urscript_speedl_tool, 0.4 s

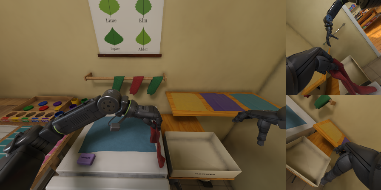R 386 298 232, 0 100 0, 0 0 100, 81, tips 13 -10 103, 18 89 104, 3 90 105, -11 90 102, -24 88 86. L 55 303 249, 42 91 0, -91 42 -1, 0, tips 14 -37 105, 18 -45 106, 3 -40 106, -10 -38 102, -23 -40 92. Base. Head 0 32. Camera 667, 0 53 85, 100 0 0

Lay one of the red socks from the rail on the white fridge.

speedl(in_tool([0.000, 0.000, 0.000, 0.00, 0.00, 0.00]), a=5) # right
rq_move(0) # right
set_thumb([0.000, 0.000, 0.000]) # right
set_index([0.000, 0.000, 0.000]) # right
set_middle([0.000, 0.000, 0.000]) # right
set_ring([0.000, 0.000, 0.000]) # right
set_little([0.000, 0.000, 0.000]) # right
speedl(in_tool([0.000, 0.116, 0.031, 0.03, 0.01, 0.02]), a=5) # left
rq_move(254) # left
set_thumb([0.000, 0.000, 0.000]) # left
set_index([0.000, 0.000, 0.000]) # left
set_middle([0.000, 0.000, 0.000]) # left
set_ring([0.000, 0.000, 0.000]) # left
set_little([0.000, 0.000, 0.000]) # left
set_base([0.000, 0.000, 0.000])
set_head([0.00, 0.00])
